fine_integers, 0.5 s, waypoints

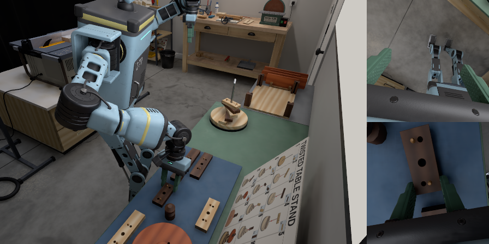R 321 -517 26, -10 -25 -96, -93 36 0, 38. L 305 238 351, 1 0 -100, 0 -100 0, 110. Base. Camera 422 -1058 687, -9 82 -57, 99 13 3
32072,-51698,2623,16531,-23953,2190,3824,30504,23757,35097,-31395,-5,-109,11000,0,0,0

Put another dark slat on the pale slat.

32105,-51654,5434,16580,-23923,2208,2877,30492,23729,35119,-31396,-6,-112,11000,-11,-7,-2
